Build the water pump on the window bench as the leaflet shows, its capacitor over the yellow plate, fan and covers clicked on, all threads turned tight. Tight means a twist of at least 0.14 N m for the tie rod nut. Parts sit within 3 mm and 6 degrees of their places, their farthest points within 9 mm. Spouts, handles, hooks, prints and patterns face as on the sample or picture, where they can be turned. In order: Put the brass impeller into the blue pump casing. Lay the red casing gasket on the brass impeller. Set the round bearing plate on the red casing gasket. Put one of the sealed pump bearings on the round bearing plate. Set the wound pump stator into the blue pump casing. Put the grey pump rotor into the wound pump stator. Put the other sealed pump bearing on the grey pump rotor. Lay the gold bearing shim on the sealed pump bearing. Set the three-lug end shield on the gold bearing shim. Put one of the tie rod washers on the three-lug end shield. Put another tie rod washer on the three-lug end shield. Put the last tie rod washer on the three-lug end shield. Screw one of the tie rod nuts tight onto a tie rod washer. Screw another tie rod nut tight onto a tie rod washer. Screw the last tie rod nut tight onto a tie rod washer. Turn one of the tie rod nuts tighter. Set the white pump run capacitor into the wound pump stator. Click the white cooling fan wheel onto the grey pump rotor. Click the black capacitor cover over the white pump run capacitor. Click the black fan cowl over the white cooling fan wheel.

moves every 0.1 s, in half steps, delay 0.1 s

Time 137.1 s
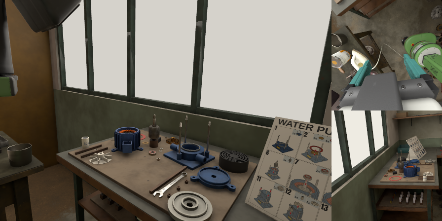C511 R376527367500600500558500419094e373482285

hold
B502501500
B506505500
B511510500
B516515500
B521520500
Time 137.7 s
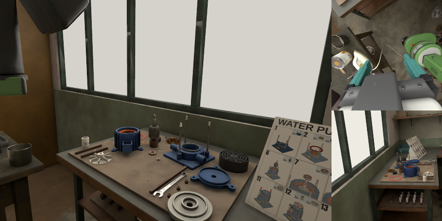C511 R378527372500600500558500419094e375482291

B526525500
B531528499
B535532499
B539535500
B542538500
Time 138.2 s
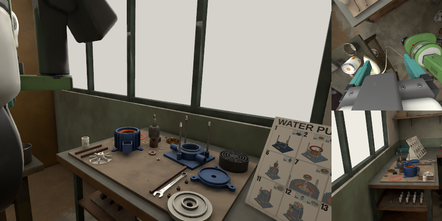C511 R383527396500600500558500419094e380482315

B544540499
B546542499
B547544500
R500500500 B548544500
B548544499
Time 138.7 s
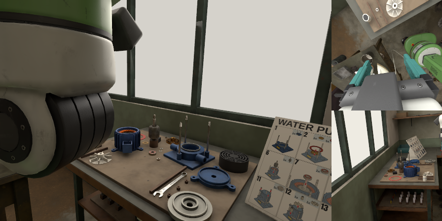C511 R390527431500600500558500419094e387482349

B547543499
B546542500
B544540500
B542538499
B538535499
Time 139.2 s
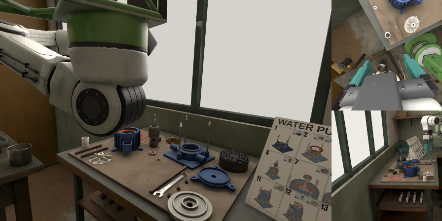C511 R398527464500600500558500418094e395482383

B534531500
B530527500
B526524500
B521520499
B516514499
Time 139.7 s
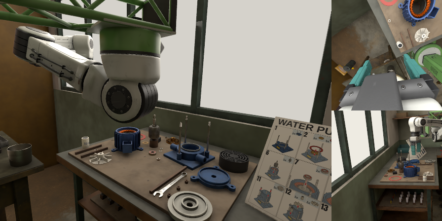C511 R403527485500600500558500418094e399482404

B511509500
B505505500
hold
hold
hold
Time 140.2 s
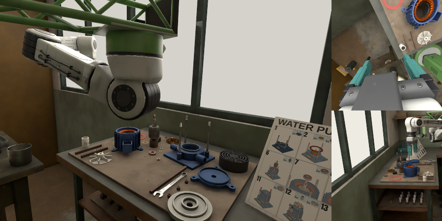C511 R404527489500600500558500418094e400482408

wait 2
R500496500
R500488500e500490500
R500478500e500478500
R500470500e500468500
R500464500e500462500
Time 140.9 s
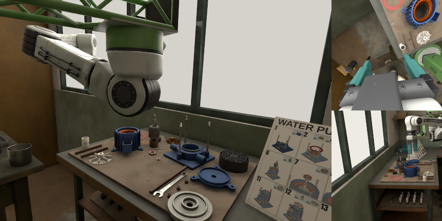C511 R404523489500600500558500418094e400478408

R502454499e500458500
R502446499e503454500
R499452498e503458500
R499462498e500464500
R500466500e498466501
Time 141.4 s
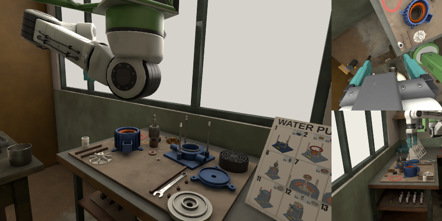C511 R404511489500600500558500418094e401467408

R500462500e498462501
R500458500e500458500
R500456500e500456500
R500456500e500456500
R500456500e500456500
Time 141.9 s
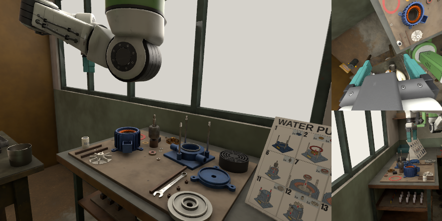C511 R404499489500600500558500418094e401456408

R500458500e500458500
R500456500e500458500
R500458500e500458500
R502458499e500458500
R502458499e500458500
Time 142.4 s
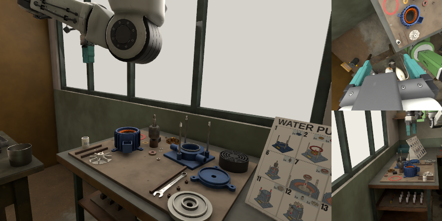C511 R404488489500600500558500418094e401444408

R499456498e500458500
R499458498e500458500
R500460500e500460500
R500462500e500460500
R500462500e500460500
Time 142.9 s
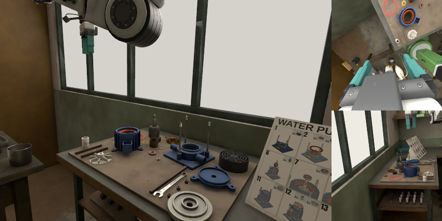C511 R404477489500600500558500418094e401433408

R500460500e500460500
R500458500e500460500
R500460500e500460500
R502466499e499462498
R502474499e496468498
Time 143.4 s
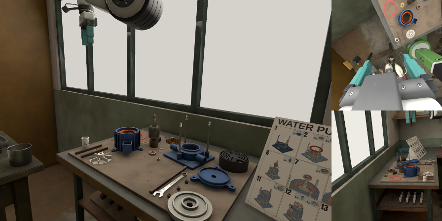C511 R404467489500600500558500418094e401422408

R500484500e497480500
hold
R500498500
hold
hold
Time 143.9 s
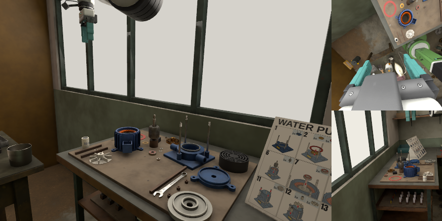C511 R404465489500600500558500418094e400420408

hold
R504496499500506500460
R512494499500514500460
R532506499500524500460
R554524500500532500500
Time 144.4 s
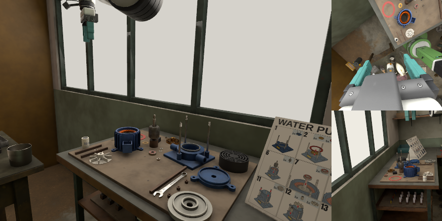C511 R407465489500600500549500413088e400420408

R573544501500534500460e498516511
R586556502500534500462e498522514
R589564499500534500500e500528520
R587568501500532500500e502532526
R583568501500528500500e504532529
